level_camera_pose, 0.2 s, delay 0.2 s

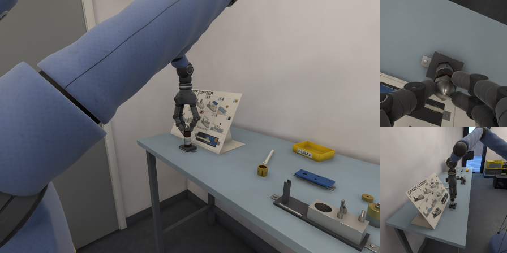R -24 271 924, 0 100 -1, -82 0 57, 20, tips 0 -22 177, 15 20 177, -15 22 178. Base. Camera 389, -1 28 96, 100 3 0
R494568481500600499418500557020t500500500i500500500m500500500 B500500500

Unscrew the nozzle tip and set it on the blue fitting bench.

R494568481500600499402500478005t500515494i500493498m500488497
